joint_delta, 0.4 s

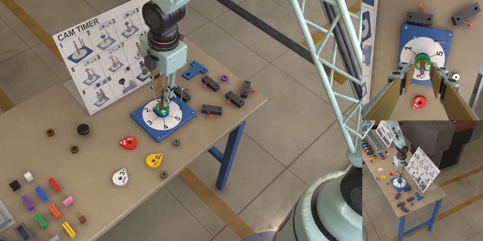R joints -4 37 120 0 22 -87, 680 50 917, 0 0 -100, -100 -2 0, 36. Torso joints 155. Camera 85 585 1860, 41 -43 -80, -68 -73 5

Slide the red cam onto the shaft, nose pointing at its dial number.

R478473491505539580500
